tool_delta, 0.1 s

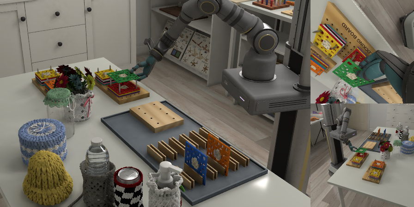R -89 740 1742, -84 8 -54, 10 100 0, 2, tips 13 31 104, 18 45 105, 3 47 105. Base. Camera 828, 1 45 89, 100 -1 0

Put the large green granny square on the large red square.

R501513501486501503498t501506498i499495498m500499500 B500500500
